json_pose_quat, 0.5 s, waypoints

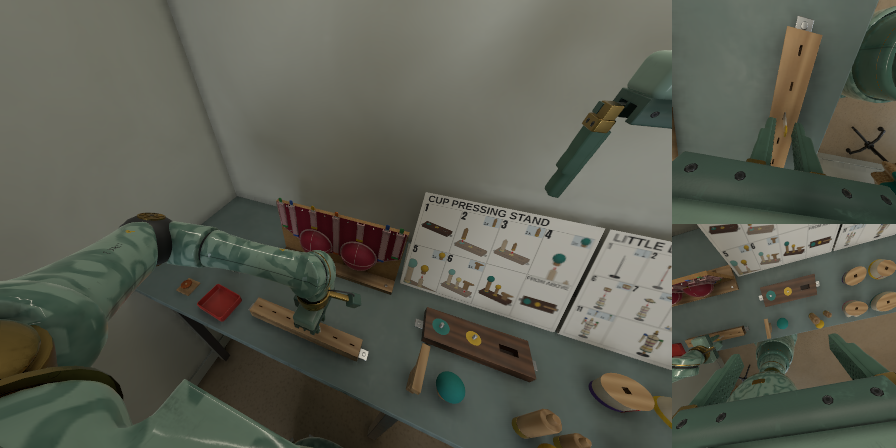R 432 -182 499, 0 0 -100, 0 -100 0, 110. L 347 166 82, 1 -1 -100, -100 1 -1, 22. Base. Head 22 42. Camera 131 31 637, 69 28 -67, 37 -93 0
{"right": {"position": [0.432, -0.182, 0.499], "rotation": [0.001, 1.000, 0.000, 0.001], "gripper": 0.110}, "left": {"position": [0.347, 0.166, 0.082], "rotation": [0.000, -0.704, 0.710, -0.006], "gripper": 0.022}, "base": [0.000, 0.000, 0.000], "head": [0.384, 0.732]}

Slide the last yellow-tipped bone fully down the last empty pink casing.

{"left": {"position": [0.347, 0.166, 0.084], "gripper": 0.000}, "head": [0.381, 0.730]}
